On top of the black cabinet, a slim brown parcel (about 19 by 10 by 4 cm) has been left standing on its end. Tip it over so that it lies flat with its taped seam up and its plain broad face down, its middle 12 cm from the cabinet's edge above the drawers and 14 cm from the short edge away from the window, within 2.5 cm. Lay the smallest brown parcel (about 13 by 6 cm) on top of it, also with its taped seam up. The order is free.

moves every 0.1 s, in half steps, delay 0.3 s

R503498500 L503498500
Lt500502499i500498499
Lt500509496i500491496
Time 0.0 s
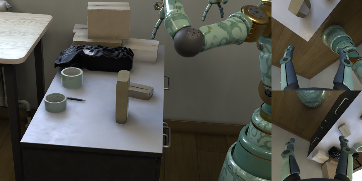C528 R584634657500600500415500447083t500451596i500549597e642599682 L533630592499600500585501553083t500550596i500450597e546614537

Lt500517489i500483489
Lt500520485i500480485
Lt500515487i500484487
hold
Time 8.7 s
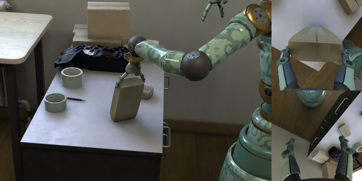C528 R584634657500600500415500447083t500450596i500549597e642598682 L507679587484593534590500545083t500552594i500447594e558636531

L530544440530502517500
L526554442529502515500
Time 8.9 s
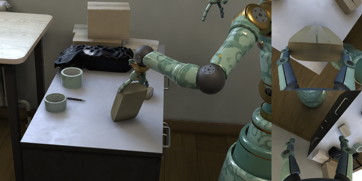C528 R584634657500600500415500447083t500450596i500549597e642598682 L509681582480589541590500545083t500552594i500447594e569642526

L522560446529500515500
L518568458527500514500
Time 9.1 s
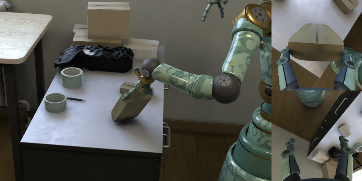C528 R584634657500600500415500447083t500450596i500549597e642598682 L513687575474580554590500544083t500553594i500448595e579647524

L512574469521500512500
L507572482517500511500
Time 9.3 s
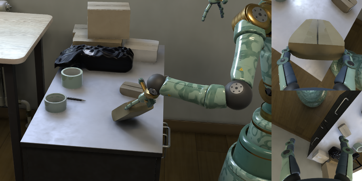C528 R584634657500600500415500447083t500450596i500549597e642598682 L515694569470572563590500544083t500553593i500448595e587652525

L505566491514500508500
L504554495509500505500
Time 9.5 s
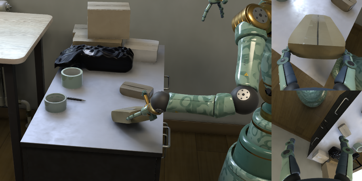C528 R584634657500600500415500447083t500450596i500549597e642598682 L516703567467566568590500544083t500553593i500449595e591657528

L501542498
L500534500502500501500
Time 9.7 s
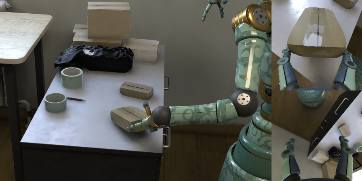C528 R584634657500600500415500447083t500450596i500549597e642598682 L516710566465561571590500544083t500553593i500449595e591661533

L501526498502500501500
L503514500
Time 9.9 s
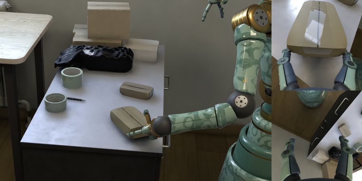C528 R584634657500600500415500447083t500450596i500549597e642598682 L516713566465560572590500544083t500553593i500449595e590663535

hold
hold
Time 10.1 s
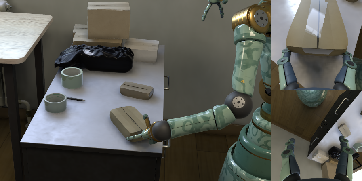C528 R584634657500600500415500447083t500450596i500549597e642598682 L516717566465559573590500544083t500553593i500449595e589665537

hold
L503502500500500500500t500495502i500509503
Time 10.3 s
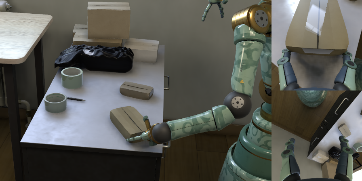C528 R584634657500600500415500447083t500450596i500549597e642598682 L516717566465559573590500544083t500553593i500449595e589665538

Lt500499500i500500501
Lt500502500i500498499
Lt500504499i500497498
L500498500t500509494i500494495
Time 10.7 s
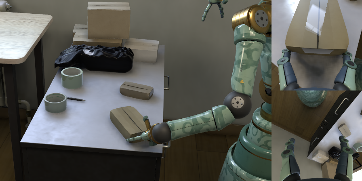C528 R584634657500600500415500447083t500450596i500549597e642598682 L516717566465559573590500544083t500554593i500447594e589665538

Lt500507495i500492494
Lt500502498i500495497
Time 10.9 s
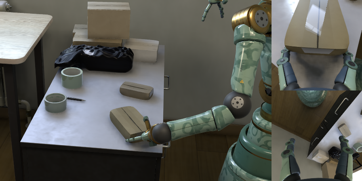C528 R584634657500600500415500447083t500450596i500549597e642598682 L516717566465559573590500544083t500556593i500445594e589665538

Lt500498501i500500501
Lt500497502i500502502
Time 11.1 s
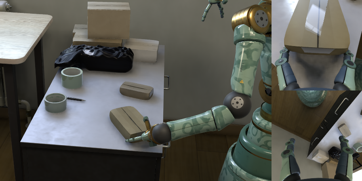C528 R584634657500600500415500447083t500450596i500549597e642598682 L516717566465559573590500544083t500562589i500441591e589665538

hold
Lt500499501
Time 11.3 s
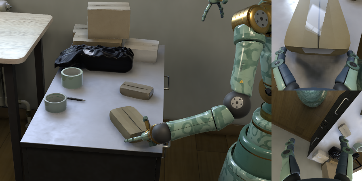C528 R584634657500600500415500447083t500450596i500549597e642598682 L516717566465559573590500544083t500561589i500439589e589665538

hold
L504488495t500503498i500497498
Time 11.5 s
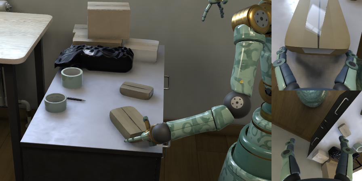C528 R584634657500600500415500447083t500450596i500549597e642598682 L516717566465559573590500544083t500560590i500441591e589665538

L507470488498498499500
L509448489495492496500
L504426501492486491500
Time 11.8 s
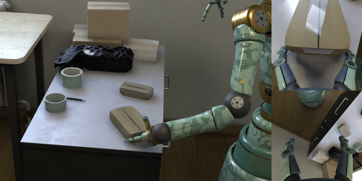C528 R584634657500600500415500447083t500450596i500549597e642598682 L516716566465559572590500544083t500560590i500441591e589665537

L501426531487480484500t500499501i500501500
L498448570485476483500i500501501
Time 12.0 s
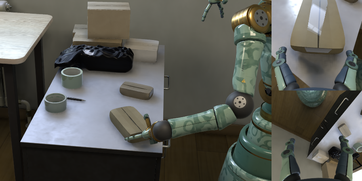C528 R584634657500600500415500447083t500450596i500549597e642598682 L517711564464561570589499546083t500562588i500439589e592662534

L497472597485474483500t500498501i500504502
L498488608488476483500t500494503i500510505
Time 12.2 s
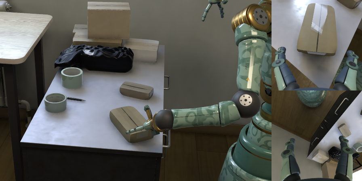C528 R584634657500600500415500447083t500450596i500549597e642598682 L517703567463567564585497553083t500562588i500438589e593658529

L498496608488476483500t500498501i500503501
L496500607485476483500t500495503i500507504
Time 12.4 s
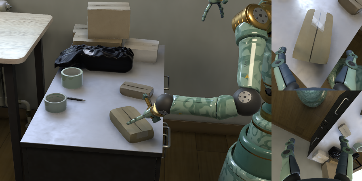C528 R584634657500600500415500447083t500450596i500549597e642598682 L516700578461573556579495561083t500561589i500439590e590656528

L495500609484476485500t500501500i500499500
L495500609486476486500t500496502i500506503
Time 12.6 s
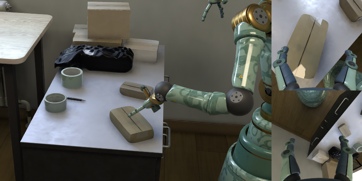C528 R584634657500600500415500447083t500450596i500549597e642598682 L516700593461579548572493570083t500558591i500445592e585660533

L495500609487478484500t500497502i500502501
L496500607485478483500t500500501i500499500
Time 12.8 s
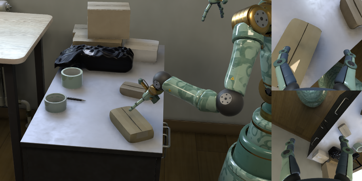C528 R584634657500600500415500447083t500450596i500549597e642598682 L515700605462584539564494576083t500557592i500446593e579665542

L496500607485478483500t500492504i500510504
L495500609487478484500t500496503i500502502
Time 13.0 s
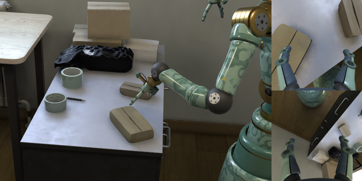C528 R584634657500600500415500447083t500450596i500549597e642598682 L514700613464587534559494580083t500555593i500448594e574669553

L495498609487478487500t500494503i500503502
L496498604487478487500i500505502
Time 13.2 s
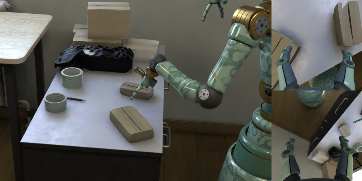C528 R584634657500600500415500447083t500450596i500549597e642598682 L513701628468592523549495587083t500552595i500450596e569671567

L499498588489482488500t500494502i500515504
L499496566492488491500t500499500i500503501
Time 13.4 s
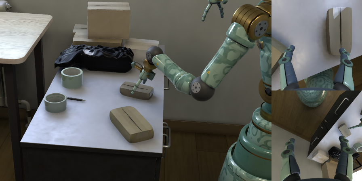C528 R584634657500600500415500447083t500450596i500549597e642598682 L513701640471594516541498591083t500550596i500451597e566670581

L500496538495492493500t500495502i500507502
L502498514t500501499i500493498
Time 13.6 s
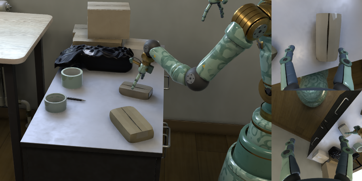C528 R584634657500600500415500447083t500450596i500549597e642598682 L512701647473596511536499593081t500548597i500456598e563667593

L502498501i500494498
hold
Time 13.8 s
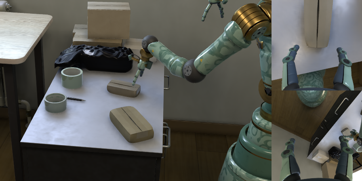C528 R584634657500600500415500447083t500450596i500549597e642598682 L512701652476597508533500594076t500546598i500459599e562664599

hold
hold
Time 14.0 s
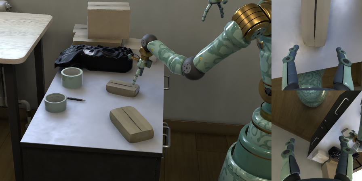C528 R584634657500600500415500447083t500450596i500549597e642598682 L512701652476597508533500594081t500547597i500455598e562664599

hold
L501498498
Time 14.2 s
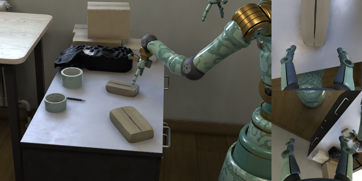C528 R584634657500600500415500447083t500450596i500549597e642598682 L512701652476597508533500594083t500547596i500453597e562664599

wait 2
L479500504504498511500
L457502509508498522500
L443506513512496530500
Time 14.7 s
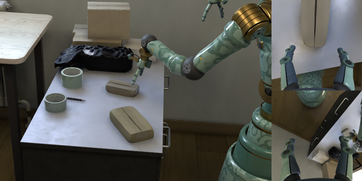C528 R584634657500600500415500447083t500450596i500549597e642598682 L511701652475596508533500594083t500547596i500453597e562664599

L439514513512496533500t500499500i500501500
L457540509507498523500t500494501i500508502
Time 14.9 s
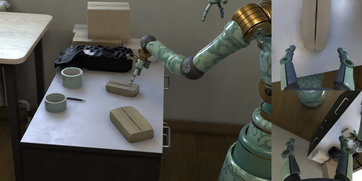C528 R584634657500600500415500447083t500450596i500549597e642598682 L507702653468594511532500595083t500547596i500453597e561663600

L481562505503498512500t500498500i500502500
L497556500t500496501i500506501
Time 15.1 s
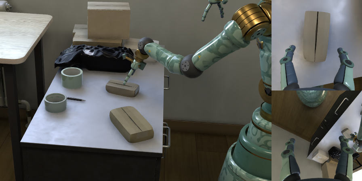C528 R584634657500600500415500447083t500450596i500549597e642598682 L498705655455588515530500595082t500547597i500453597e560661601

L502540497t500502500i500497499
L504520498i500498499
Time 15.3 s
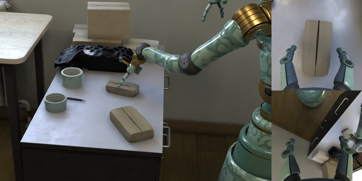C528 R584634657500600500415500447083t500450596i500549597e642598682 L496711656452587515530500595076t500544597i500457598e560660604

L504502498t500502499
hold
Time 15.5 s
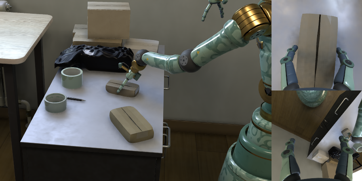C528 R584634657500600500415500447083t500450596i500549597e642598682 L496716656452586515530500595076t500544597i500457598e560658606

Lt500496499i500504499
Lt500494500
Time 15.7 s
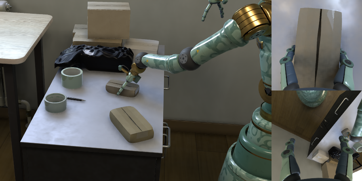C528 R584634657500600500415500447083t500450596i500549597e642598682 L496717656452586515530500595079t500545597i500456597e560658607

Li500504500
Lt500497500i500505500
Lt500498500i500505500
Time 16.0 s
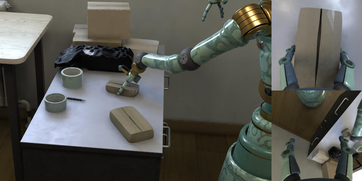C528 R584634657500600500415500447083t500450596i500549597e642598682 L496716656452586515530500595072t500542596i500459597e560658607

Lt500498500i500505500
Lt500502500i500505500
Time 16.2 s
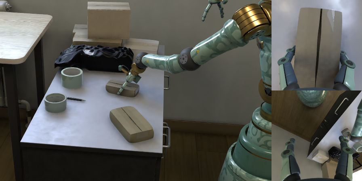C528 R584634657500600500415500447083t500450596i500549597e642598682 L496716656452586515530500595069t500540597i500460597e560658607

Lt500499500
Lt500494501i500510501
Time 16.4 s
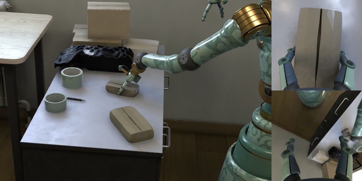C528 R584634657500600500415500447083t500450596i500549597e642598682 L496716656452586515530500595065t500539596i500463597e560658607

hold
Lt500492501i500510500
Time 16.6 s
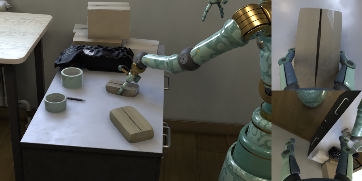C528 R584634657500600500415500447083t500450596i500549597e642598682 L496716656452586515530500595063t500539597i500465597e560658607

Li500510500
Li500511500
Lt500494500
hold
L504494498
L503476500500502500500
L502454497500504500500
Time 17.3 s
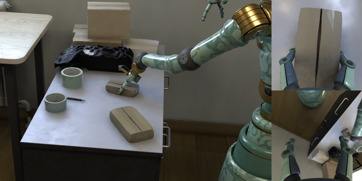C528 R584634657500600500415500447083t500450596i500549597e642598682 L496716656452586515530500595062t500539596i500465597e560658607

L503432487502508501500e495520458
L505422471502514501500
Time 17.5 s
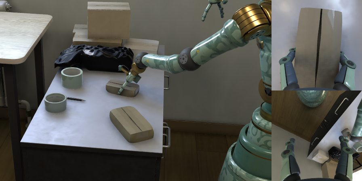C528 R584634657500600500415500447083t500450596i500549597e642598682 L496715656452587515530500595062t500539596i500465597e560659606

L509440441500522500500
L513462413500528500500
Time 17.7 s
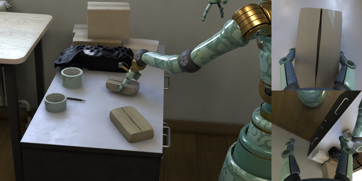C528 R584634657500600500415500447083t500450596i500549597e642598682 L496710655452586516532500595062t500539596i500465597e560661601

L515480402500530500500
L514490399500530500500
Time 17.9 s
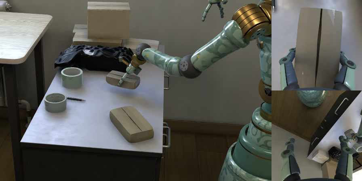C528 R584634657500600500415500447083t500450596i500549597e642598682 L497701649454586520540500592062t500539596i500465597e559664592

L514494399500530500500
L513496400500530500500e505482394
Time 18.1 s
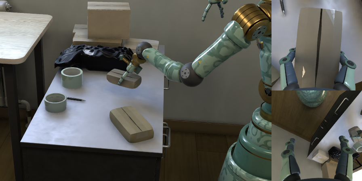C528 R584634657500600500415500447083t500450596i500549597e642598682 L499699638457586525551500586062t500539596i500465597e560666579

L513496400502530501500
L514496399500530500500
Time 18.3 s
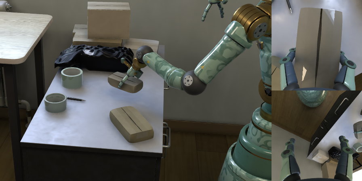C528 R584634657500600500415500447083t500450596i500549597e642598682 L500699629459586529558500581062t500539596i500465597e561666567

L514494399500530500500
L514494399500530500500
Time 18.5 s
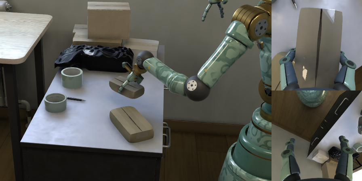C528 R584634657500600500415500447083t500450596i500549597e642598682 L501699619463586534567500574062t500539596i500465597e562663555

L513498400500528500500
L512502408500526500500
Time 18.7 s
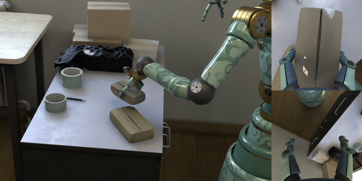C528 R584634657500600500415500447083t500450596i500549597e642598682 L503698608467586538576500565062t500539596i500465597e564660546

L511520432500520500500
L508536461500512500500
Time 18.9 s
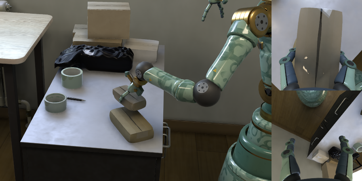C528 R584634657500600500415500447083t500450596i500549597e642598682 L504698597472586541583500556062t500539596i500465597e567656538

L504536483
L502526494
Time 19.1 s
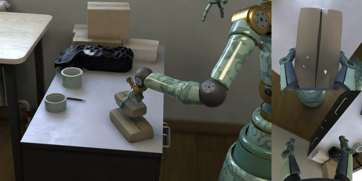C528 R584634657500600500415500447083t500450596i500549597e642598682 L505699587476586544588500548062t500539596i500465597e570654534

L503512500
hold
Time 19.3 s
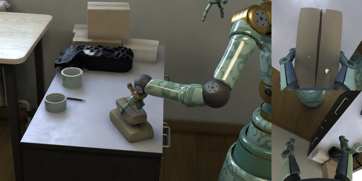C528 R584634657500600500415500447083t500450596i500549597e642598682 L506704584477586545589500545062t500539596i500465597e570655535

hold
hold
